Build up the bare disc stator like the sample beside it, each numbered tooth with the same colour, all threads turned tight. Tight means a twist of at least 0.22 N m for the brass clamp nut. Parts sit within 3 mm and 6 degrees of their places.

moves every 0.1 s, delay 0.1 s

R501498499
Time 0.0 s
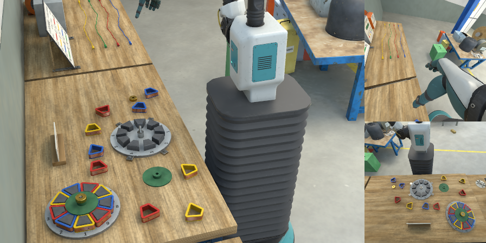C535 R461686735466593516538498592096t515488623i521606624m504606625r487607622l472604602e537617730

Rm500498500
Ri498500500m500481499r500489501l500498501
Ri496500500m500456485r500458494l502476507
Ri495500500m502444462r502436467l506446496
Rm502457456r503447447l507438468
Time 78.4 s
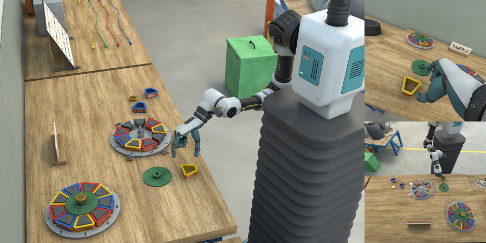C535 R506760567502592460403492475046t515505624i515588625m506544574r490540566l478540559e598734624

R504502491l500499501
hold
hold
R500498499
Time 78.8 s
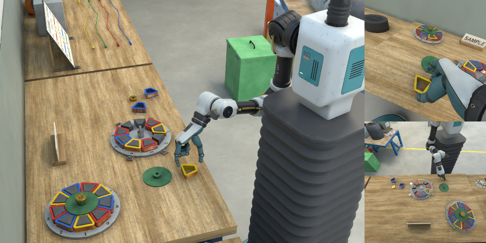C535 R507762563511591461404500473046t515505624i515588625m506544574r490540566l478539560e597734622

R500504498501502500500t500503500i500496500
R501516498501504500500t500511500i500488500m500500498r500500498l501501498
R501522499500504500500t500504500i500495500m500500501r500501500l501500499
R501520500t500512499i500488499m500500498r500501498l500501498
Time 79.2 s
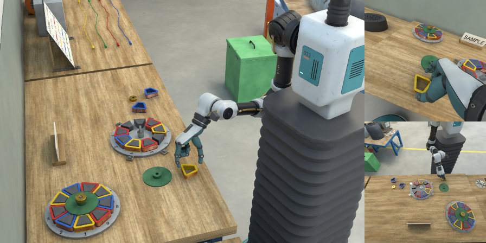C535 R507764563510592461403500475041t515508624i515584625m506544574r490540566l479539560e599735620

R500512500500501500500t500497500i500504500m500500501r500500501l500500501
R500506499i500505500
Ri500507500
Ri500503500
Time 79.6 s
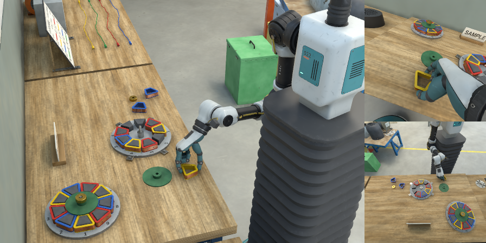C535 R508770563509591460403500477037t515511624i515582625m506544574r490540566l479539559e600734619

hold
Rt500506500i500494500
Rt500506500
hold
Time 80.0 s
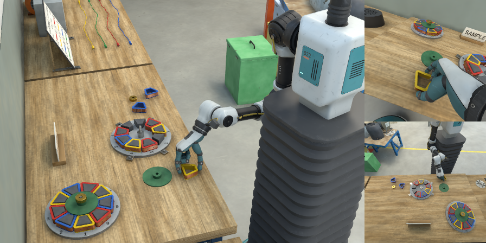C535 R508770563509591460403500477036t515512624i515582625m506544574r490540566l479539560e600735619

Rt500499500i500495500
Rt500503500i500495500
Rt500514498i501485498m500500498r500500498l500500498
Rt501525496i502478496m500500497r500500497
Rt502527495i503476495m500500497l501500497
R500496500t502528494i503474494m500500497r500500497
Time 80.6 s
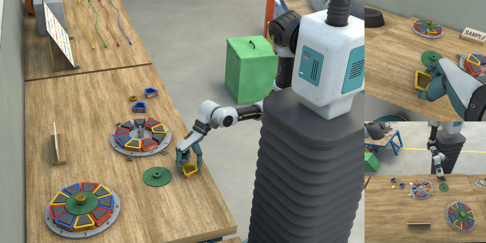C535 R508770563509591460403500477031t515515624i515578625m506544572r490540564l479539558e600735619

R499482501500501500500m500500497r500500497l501501497
R495468505500503500500m500500497
R484466517501508500500m500500497r500500497l500500498
R472473531501513500500m500500497r500500497l500500498
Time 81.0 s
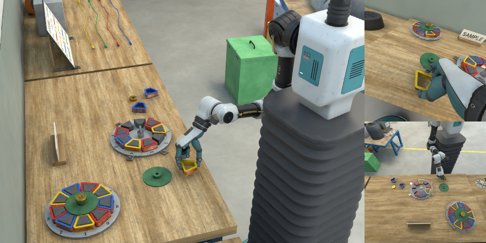C535 R507764564508591460402500479031t515515624i515578625m506544569r490540561l479540555e599734621

R464481540500517500500
R461485543500519500500t503527494m500500497r500501498l500501498
R461489544500520500500
R460490544500521500500
